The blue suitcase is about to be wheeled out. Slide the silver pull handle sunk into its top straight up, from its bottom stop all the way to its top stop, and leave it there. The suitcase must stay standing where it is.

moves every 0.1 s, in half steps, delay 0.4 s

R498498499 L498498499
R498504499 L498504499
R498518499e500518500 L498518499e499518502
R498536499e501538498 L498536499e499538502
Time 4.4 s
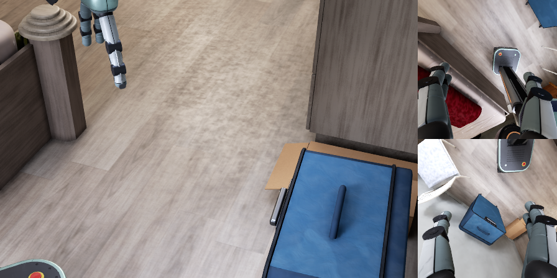C537 R460617463500600500459500591126t500425646i512574647m488574647e400561410 L384618621500600500541500409126t500575645i512426647m488426647e306550609

R498548499e501550498 L498548499e499550504
R498550499e504552495 L498552499e498550506
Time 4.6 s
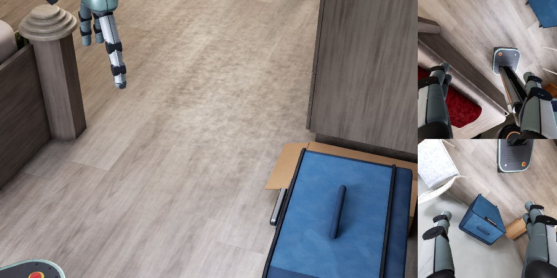C537 R460617463500600500459500591126t500425646i512574647m488574647e401561410 L385618621500600500541500409126t500575645i512426647m488426647e306550610

R496548499e501548496 L498548499e499546504
R496542499e501544498 L496542499e500544500
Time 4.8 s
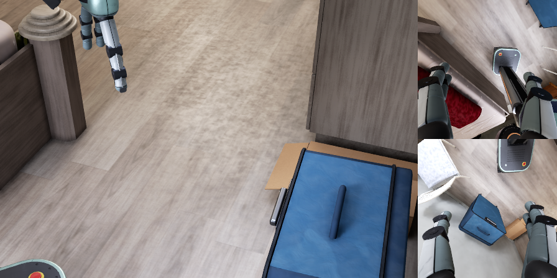C537 R460620463500600500459500591126t500425646i512574647m488574647e401562410 L385621621500600500541500409126t500575645i512426647m488426647e306552610

R496536499e497540503 L496536499e499542496
R498524499e492528510 L496524499e499534489
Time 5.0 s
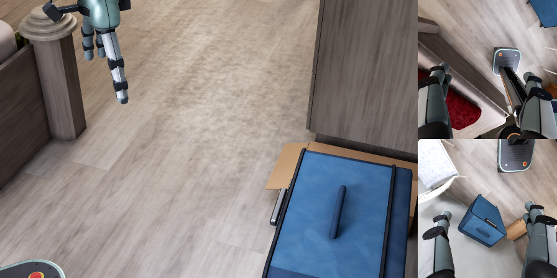C537 R460627463500600500459500591126t500425646i512574647m488574647e401570409 L385628621500600500541500409126t500575645i512426647m488426647e306559611

hold
hold
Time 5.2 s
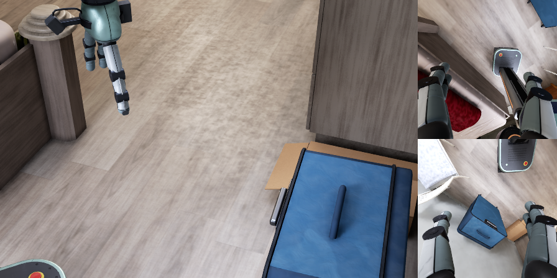C537 R460630463500600500459500591126t500425646i512574647m488574647e401572409 L385631621500600500541500409126t500575645i512426647m488426647e306561611

hold
hold
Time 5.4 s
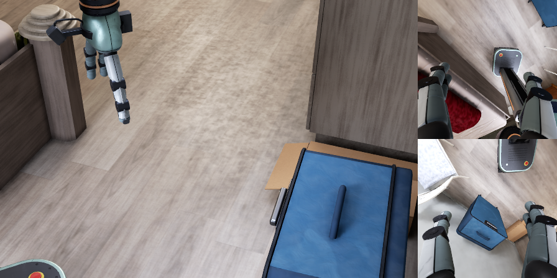C537 R460634463500600500459500591126t500425646i512574647m488574647e401577409 L384635621500600500541500409126t500575645i512426647m488426647e306566611

hold
R512518508508502501500t500507500i500493500m500493500
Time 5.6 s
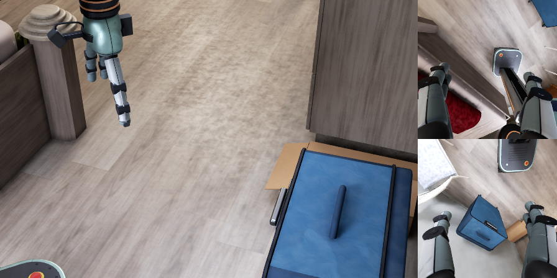C537 R460634463500600500459500591126t500425646i512574647m488574647e400578411 L384635621500600500541500409126t500575645i512426647m488426647e306568609

R530538518518502502500t500512500i500488500m500488500 L498500499
R551558532528506503500t500511500i500489500m500489500
R562568542536508506500t500509499i500490499m500490499
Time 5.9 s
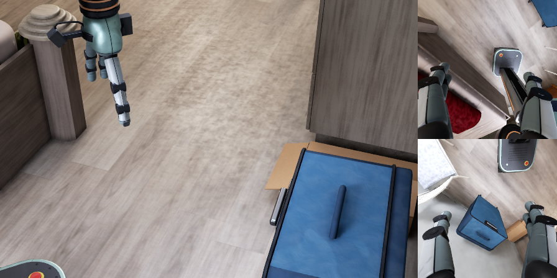C537 R460634463500600500459500591126t500425646i512574647m488574647e400578410 L384635621500600500541500409126t500575645i512426647m488426647e306568609

R568576550540510505500t500507500i500489500m500489500
R567574552539510503500t500506500i500489500m500489500
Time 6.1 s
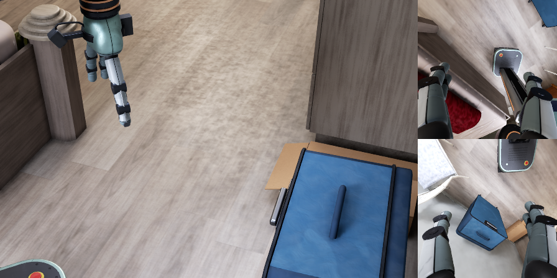C537 R460635464500600502459498591126t500427646i512572647m488572647e402579410 L384636621500600500541500409126t500575645i512426647m488426647e306568609

R566574549538512500500t500506500i500488500m500488500
R564574549540512499500t500507500i500489500m500489500
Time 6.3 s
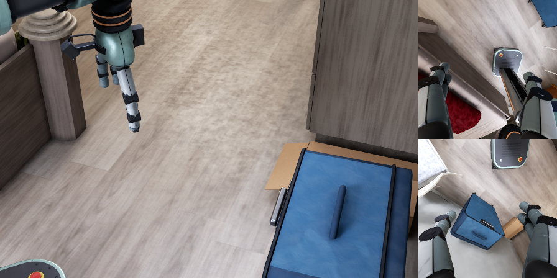C537 R467643468498599514461486591108t500437646i512562647m488562647e412589405 L384636621500600500541500409126t500575645i512426647m488426647e306568609

R561576544541512497500t500507500i500489500m500489500
R555574537540512494500t500508500i500488500m500488500
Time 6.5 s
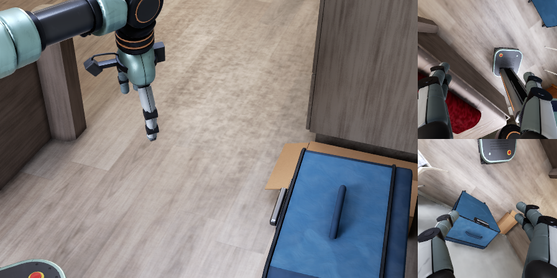C537 R473649472496597525464475590099t500440646i512557647m488557647e416592404 L385636621500600500541500409126t500575645i512426647m488426647e306568609

R548574533539514492500t500509500i500488500m500488500
R540568530539514492500t500509500i500494500m500494500
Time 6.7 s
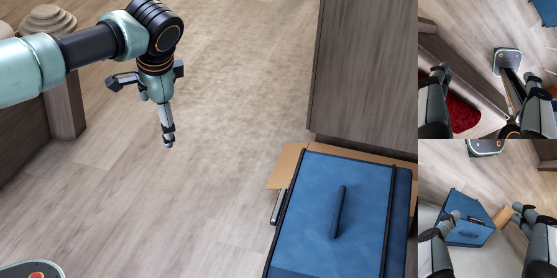C537 R480657478497592538468463587089t500444646i512550647m488550647e421598404 L385636621500600500541500409126t500575645i512426647m488426647e306568609

R532564525539514490500t500509500i500495500m500495500
R528560522537516489500t500510500i500496500m500496500e491616478
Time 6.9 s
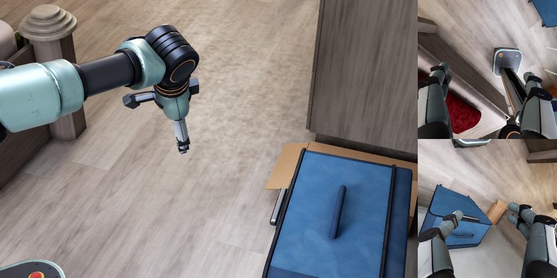C537 R488667484500584554472448581075t500449646i512542647m488542647e427608402 L384636621500600500541500409126t500575645i512426647m488426647e306568609

R525556521535518489500t500503500i500499500m500499500e491576489
R520554517535520489500t500508498i500491498m500491498e491550495
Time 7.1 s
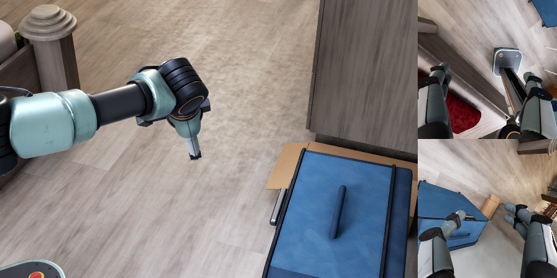C537 R491672486503578562474440576066t500453646i512536647m488536647e428613401 L385636621500600500541500409126t500575645i512426647m488426647e306568609

R513548513534520486500t500504500i500499500m500499500e482566492
R509544510534522486500t500503500i500499500m500499500e465608490
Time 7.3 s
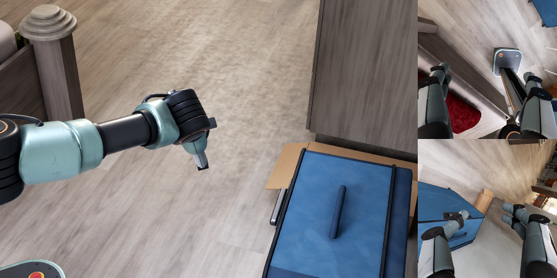C537 R495679489508569572476431568058t500459646i512533647m488533647e429623399 L385636621500600500541500409126t500575645i512426647m488426647e306568609

R510540508532524487500t500511498i500493499m500493499e454620499
R508540507532526487500t500502500i500501500m500501500
